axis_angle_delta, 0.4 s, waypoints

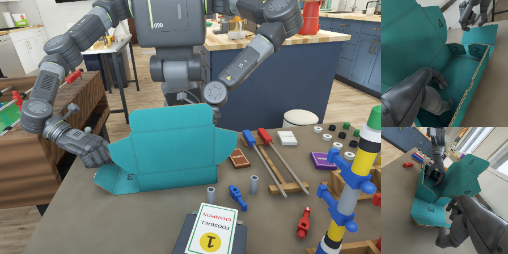R 581 -116 52, 5 29 -95, 16 94 30, 27, tips 16 18 106, 16 76 108, 6 44 74, -10 40 66, -21 39 59. L 515 113 18, -3 -15 -99, -94 34 -2, 37, tips 15 -21 124, 24 -74 125, 6 -72 125, -10 -40 66, -22 -39 59. Base. Camera 1056 201 450, -87 -12 -48, -11 99 -5

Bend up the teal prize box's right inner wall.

right position: -0.8 2.4 -1.0; rotation: -0.42 -0.44 0.79 4.3; gripper: 1.7; thumb: 0.1 0.7 -0.1; index: 0.1 -0.8 -0.2; middle: 0.0 0.0 -0.3; ring: 0.0 0.0 -0.4; little: 0.1 0.0 -0.3
left position: -0.4 0.0 -0.9; rotation: -0.23 0.97 -0.04 1.0; gripper: 4.8; thumb: 0.0 0.2 0.0; index: 0.0 0.0 0.0; middle: 0.1 -1.8 0.4; ring: 0.0 0.0 0.0; little: 0.0 0.0 0.0
base: 0.0 0.0 0.0
